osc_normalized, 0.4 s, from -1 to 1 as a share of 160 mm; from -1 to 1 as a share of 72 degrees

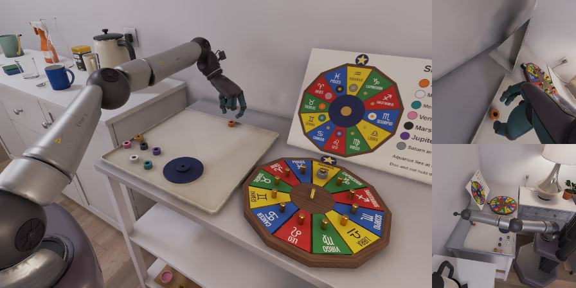R 728 144 60, 0 0 -100, 26 -97 0, 42, tips 15 18 124, 24 76 125, 6 75 125, -10 40 66, -22 39 59. Base. Camera 133 -420 462, 56 62 -55, 73 -69 -3

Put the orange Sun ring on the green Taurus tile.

[-0.005, -0.009, -0.147, 0.004, -0.004, 0.000, 0.35, 0.000, 0.031, 0.000, 0.000, -0.038, 0.000, 0.000, -0.038, 0.000, 0.000, 0.000, 0.000, 0.000, 0.000, 0.000, 0.000, 0.000, 0.000]
